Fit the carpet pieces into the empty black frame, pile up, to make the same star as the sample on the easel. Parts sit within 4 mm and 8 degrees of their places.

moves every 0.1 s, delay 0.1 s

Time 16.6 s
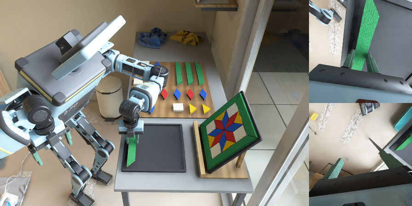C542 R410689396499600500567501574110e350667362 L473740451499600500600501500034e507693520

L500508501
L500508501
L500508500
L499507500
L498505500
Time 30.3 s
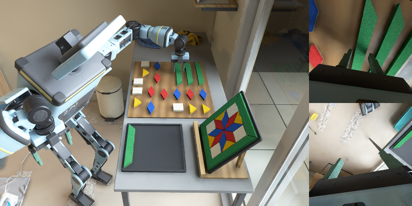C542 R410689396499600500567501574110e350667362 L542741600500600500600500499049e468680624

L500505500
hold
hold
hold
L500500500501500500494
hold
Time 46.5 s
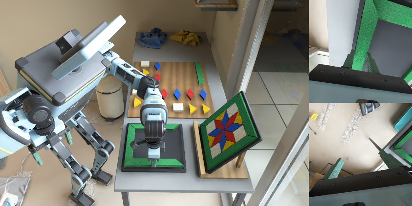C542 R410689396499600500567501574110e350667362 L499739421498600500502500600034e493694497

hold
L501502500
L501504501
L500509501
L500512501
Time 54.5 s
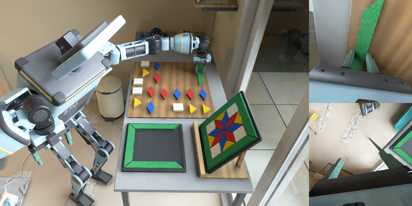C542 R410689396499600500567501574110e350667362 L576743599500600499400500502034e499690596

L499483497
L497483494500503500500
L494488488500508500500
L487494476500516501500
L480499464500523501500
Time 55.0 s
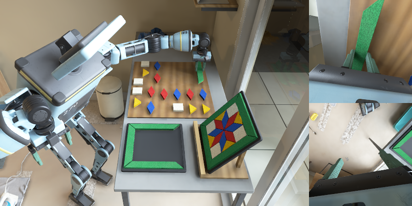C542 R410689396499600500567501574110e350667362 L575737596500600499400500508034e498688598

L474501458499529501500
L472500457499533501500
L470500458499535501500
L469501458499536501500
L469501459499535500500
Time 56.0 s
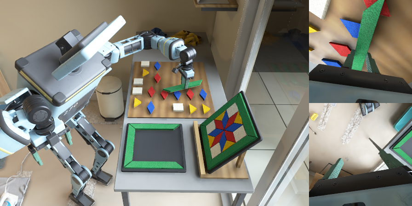C542 R410689396499600500567501574110e350667362 L544736554500600500471500596034e490688608

L470500458500535501500
L471500457500535500500
L473500457499534500500
L474500457499534501500
L476500455500535501500e519505471
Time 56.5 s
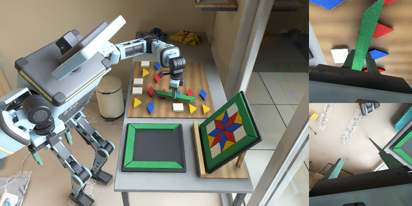C542 R410689396499600500567501574110e350667362 L528736531500600500535500594034e496691601

L478500454500535500500
L482500453500534500500
L485500452499534500500
L489500450499535500500
L493500450500534500500
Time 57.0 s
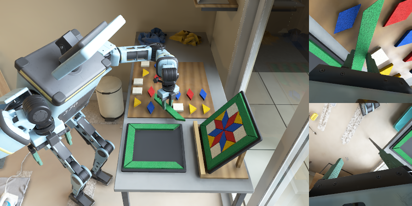C542 R410689396499600500567501574110e350667362 L517736506499600500585501553034e506695582

L498500449500531500500e512501451
L502500449499527500500e509498451
L506500450499519500500e506497451
L510500451500511499500
L515499452499505499500
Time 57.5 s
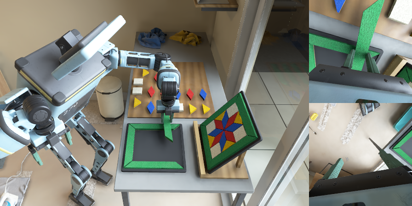C542 R410689396499600500567501574110e350667362 L517736479498600500600502503034e512696555

L518500453
L520502455
L521504459
L517505470
L511506482
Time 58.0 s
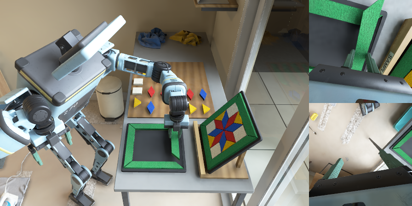C542 R410689396499600500567501574110e350667362 L526737454498600500600502498034e509694529

L506504493
hold
L501500500
hold
hold
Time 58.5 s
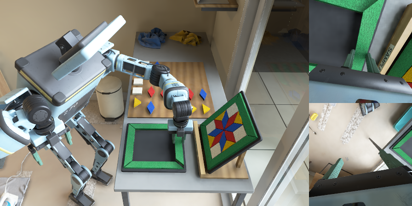C542 R410689396499600500567501574110e350667362 L529739449498600499600502498034e508694523

L500502501
L501504501500500499500
L501506501
L500506500
L499505500
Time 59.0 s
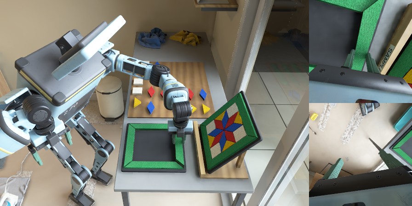C542 R410689396499600500567501574110e350667362 L529740450499600499600501498034e508694524

L498503499
L499504500
L500506500
L502506500
L502504500
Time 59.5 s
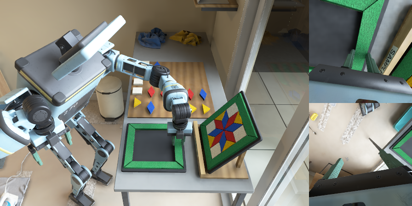C542 R410689396499600500567501574110e350667362 L528743449499600499600501498034e508696524

L501502500
hold
hold
L500500500500500500510
L500500500500500500508
hold
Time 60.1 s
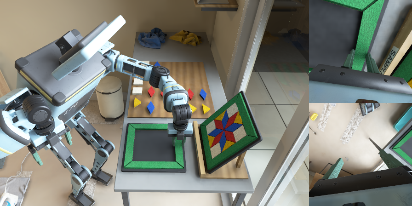C542 R410689396499600500567501574110e350667362 L529744449499600499600501498038e507696523

hold
hold
hold
L500491501500500500512
L500482503e503488503
L499480507
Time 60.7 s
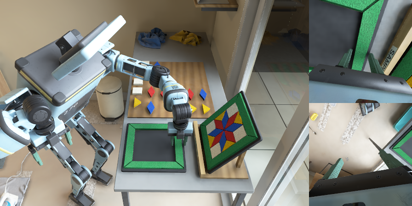C542 R410689396499600500567501574110e350667362 L529741450499600499600501498054e508696524

L499486514
L498493527500500501500
L499498541
L501500549
L504500551500501500500
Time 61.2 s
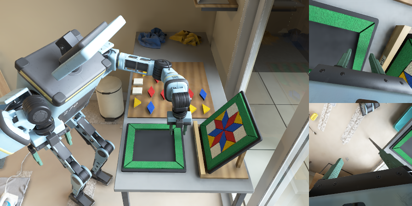C542 R410689396499600500567501574110e350667362 L528736464499600499600501498054e511694536

L509500550
L513501549e499499545
L518500547e497497541
L522500545e496496536
L527500543e495496531
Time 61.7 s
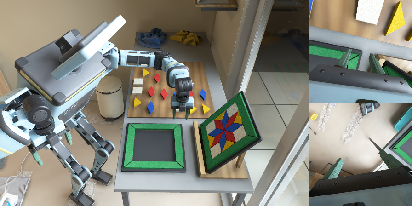C542 R410689396499600500567501574110e350667362 L535736490500600499600500497054e512694561

L531500541e495496525
L533502537500501500500e496497518
L533504533
L525505524
L516505514
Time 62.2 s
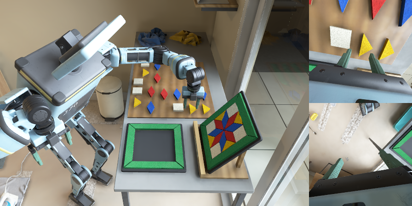C542 R410689396499600500567501574110e350667362 L552737510499600499600501496054e509693573

L508503505
hold
hold
hold
L499505501500499500500
L499510501500498500500
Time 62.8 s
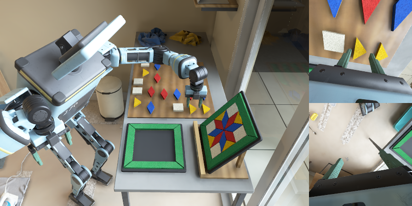C542 R410689396499600500567501574110e350667362 L555738512500600499600500496054e509693574

L500511501
L500508500
L500505500
hold
hold
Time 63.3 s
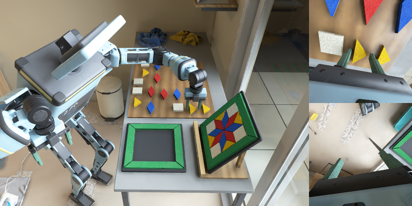C542 R410689396499600500567501574110e350667362 L555743513499600499600501498054e509695574

hold
L500500500500500500494
hold
L500500500500500500494
hold
L500500500500500500494
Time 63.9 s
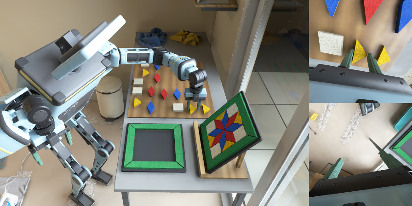C542 R410689396499600500567501574110e350667362 L555743513500600499600500498043e509695574

hold
L500500500500500500494
hold
L500500500500500500494
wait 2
L500491499
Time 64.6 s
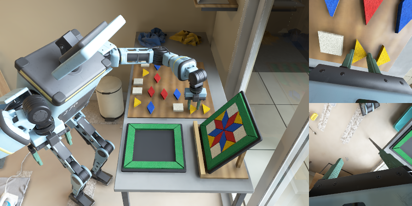C542 R410689396499600500567501574110e350667362 L555743513499600499600500498039e509695574

L498483498
L495482495500498500500
L491487490500494500500
L481493480500489500500
L472498471501485500500e503500489
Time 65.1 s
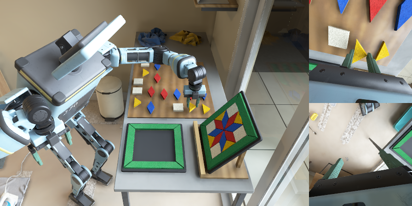C542 R410689396499600500567501574110e350667362 L552736509500600499600500504039e509693574

L468500466501481500500e504501484
L468500464500478501500e504503481
L469501463500477501500e504504477
L469501462500477500500
L470500461500476500500
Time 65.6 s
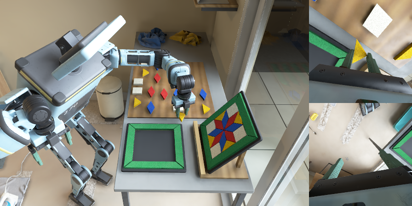C542 R410689396499600500567501574110e350667362 L535736491500600500591500541039e511694564

L471500461500476500500
L472500460500477500500
L472500460500477500500
L473500459500476500500e498499463
L474500459499476500500e496499462
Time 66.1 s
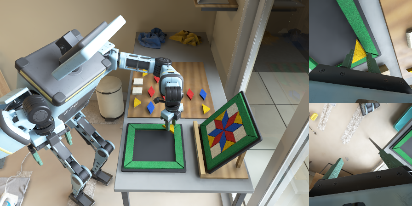C542 R410689396499600500567501574110e350667362 L519736469500600501565500576039e512697546

L475500458499477500500
L476500458500477500500
L477500457500477500500
L479500457499477499500
L480502457499479499500
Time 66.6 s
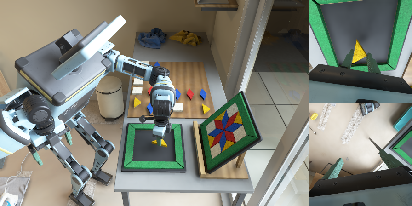C542 R410689396499600500567501574110e350667362 L506736446499600500527500596039e508697524

L482504460500482500500e482497462
L486506470500487500500e486496473
L492506482499492499500e491500483
L497505492e496501493
Le499501498
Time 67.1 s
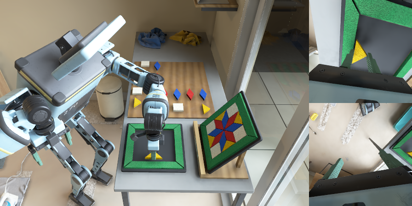C542 R410689396499600500567501574110e350667362 L498738431499600500502500600039e500696507

L500500500
hold
hold
L501502500
L502504500
L501506501
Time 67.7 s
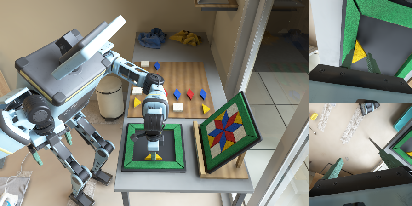C542 R410689396499600500567501574110e350667362 L499739430499600500502500600039e499697507

L500507500
L500506499
L500505499
L500503499
hold
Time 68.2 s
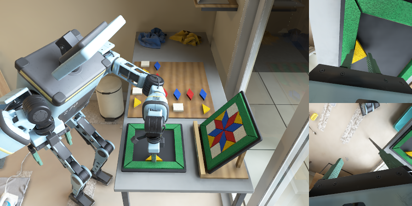C542 R410689396499600500567501574110e350667362 L499742430499600500502500600039e499698507

hold
hold
L500500500500499500510
L500500500500499500508
hold
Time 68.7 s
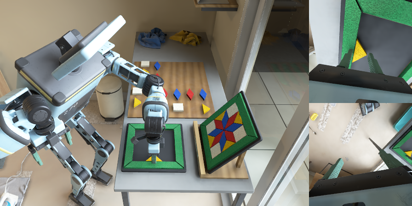C542 R410689396499600500567501574110e350667362 L499742430499600500501500600048e499699507

hold
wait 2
L500492501500500500507
L499485503
L499484507500498500500
L500489514500494500500
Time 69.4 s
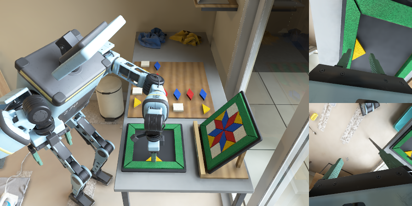C542 R410689396499600500567501574110e350667362 L499738431500600500501500600054e499697507

L501494528500490500500e515497527
L500499542500488501500e521495542
L501500550500487501500e521497549
L501501553500487501500e518495551
L501501553501487500500e514495551
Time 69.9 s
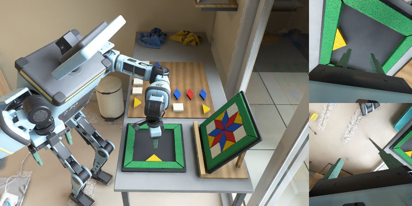C542 R410689396499600500567501574110e350667362 L499736450500600499481501598054e508696523

L502500553501487500500e510498551
L503500553501487501500
L503500552500487501500
L503500552500486501500
L503500552501487501500
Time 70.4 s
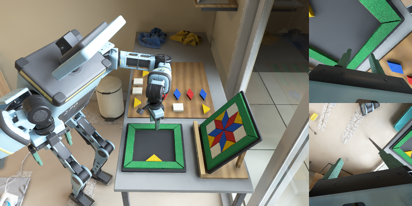C542 R410689396499600500567501574110e350667362 L501736478500600499458501591054e512695551

L503500552501487500500
L503500552501487500500
L503500552501487500500
L503500552500487501500e480489553
L502500552500487501500
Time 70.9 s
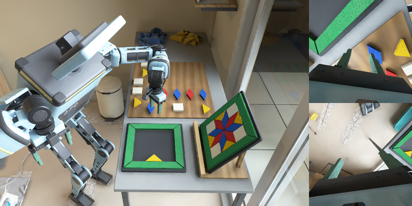C542 R410689396499600500567501574110e350667362 L502736507501600500437500578054e507695580

L501499552500487500500
L500500552501487500500
L500500552501487500500
L498500551500487500500
L497499552500487500500
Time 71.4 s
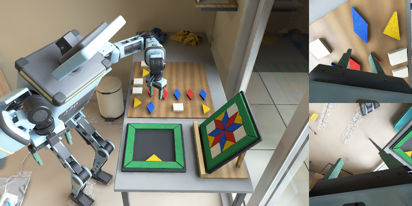C542 R410689396499600500567501574110e350667362 L503736535501600500420500560054e490688608

L496499552500487500500
L495500552500487500500
L493500552501486500500
L491500552501486500500
L489500551500487500500
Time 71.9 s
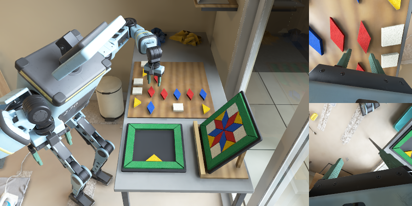C542 R410689396499600500567501574110e350667362 L500736563501600501408500539054e462676627

L488500551500487500500
L485500550500487500500e445485507
L484500549501487500500e448490504
L482501548501487500500e451492500
L482503544501487500500
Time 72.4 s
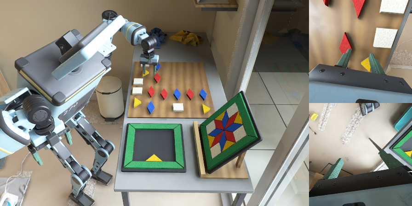C542 R410689396499600500567501574110e350667362 L492736590500600501401500515054e432667632

L486505532500490500500
L491505520500493500500
L496503509500496500500
L499501503
hold
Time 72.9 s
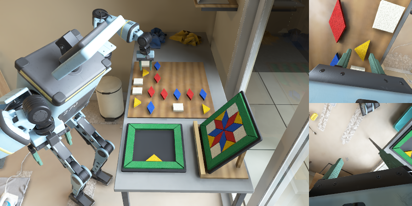C542 R410689396499600500567501574110e350667362 L487738602501600501400501501054e418664631

hold
L500506499
L500511498500501501500
L500512498
L500509499
L500505500
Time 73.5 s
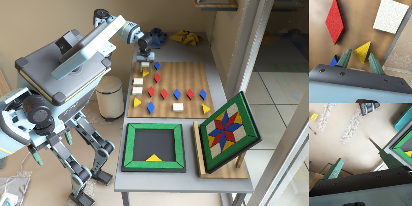C542 R410689396499600500567501574110e350667362 L487742601500600501400500502054e419665631

hold
hold
L500500500500500500494
hold
L500500500500500500494
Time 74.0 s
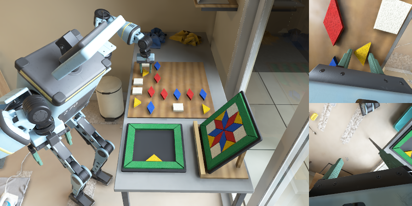C542 R410689396499600500567501574110e350667362 L487743601500600501400500502047e420665631

L500500500500500500494
L500500500500500500494
L500500500500500500494
L500500500500500500494
hold
L500500500500500500494
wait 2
L501491499e498501500
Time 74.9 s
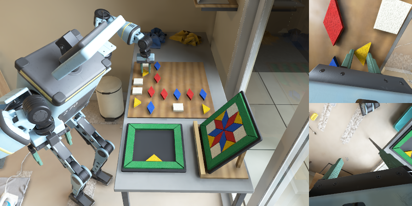C542 R410689396499600500567501574110e350667362 L487743601500600501400500502039e420665631

L501482497500501500500e496501500
L502482493500504500500
L505488486500508500500
L510494472500514500500
L514498459500521500500
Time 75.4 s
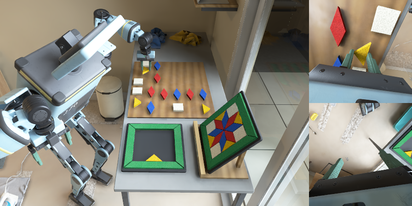C542 R410689396499600500567501574110e350667362 L488736598500600501400500508039e421665631

L516500451500527500500e548511502
L516500449500531500500e554517499
L516500449499532500500
L516500449499532500500
L515500448500532500500
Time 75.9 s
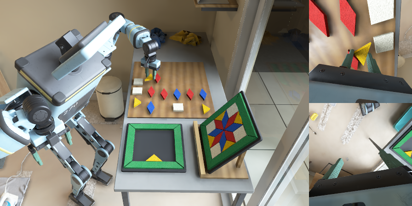C542 R410689396499600500567501574110e350667362 L496736573500600501416500555039e446671631

L514500448500532500500
L513500448499532500500
L513501448499532500500
L512501448500532500500
L512500448500532499500
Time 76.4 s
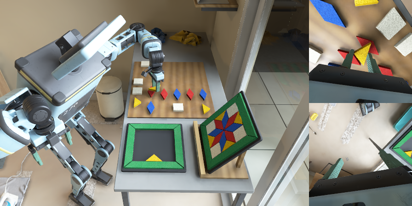C542 R410689396499600500567501574110e350667362 L504736546500600500462500593039e478683618

L512500448499532499500e542519454
L511501448499532500500e537514453
L510500447500532500500e534512450
L510500447500532500500e529512449
L510500448500532500500e524509448
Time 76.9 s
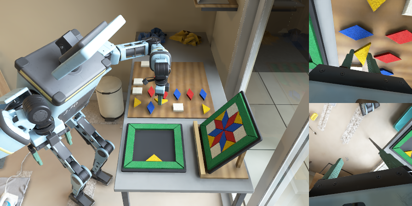C542 R410689396499600500567501574110e350667362 L510736517500600500522500598039e501693593

L509500448499532499500e519506450
L508500448499532499500e516502448
L508501448500532500500
L508500447500532500500
L507500447499532500500
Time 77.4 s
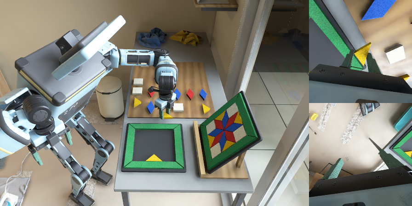C542 R410689396499600500567501574110e350667362 L514736489499600500573500568039e511696565

L507500448499532499500
L507500448499531499500
L506502449500529499500
L505504452500525499500
L504506464499517500500
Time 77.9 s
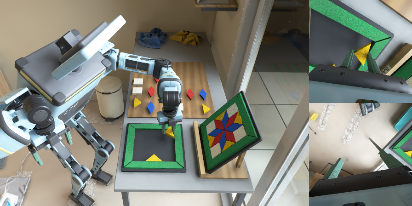C542 R410689396499600500567501574110e350667362 L518736460499600500599501516039e511694536

L503507478499510500500e495496480
L502505491499505499500e498497492
hold
L500500500500500500500
hold
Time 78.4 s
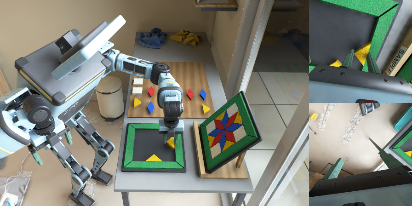C542 R410689396499600500567501574110e350667362 L519738449500600500600500498039e509693526

hold
L501502501
L502504501
L502506501500499500500
L501507500
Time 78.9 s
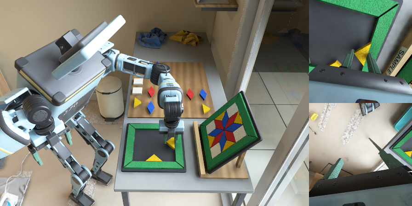C542 R410689396499600500567501574110e350667362 L519739450499600500600501498039e508694526

L500507500
L500506500
hold
hold
hold
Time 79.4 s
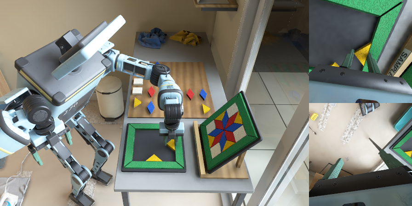C542 R410689396499600500567501574110e350667362 L519743450499600500600501499039e508695526

L501500500500500500510
L501500500500500500508
L500500500
hold
hold
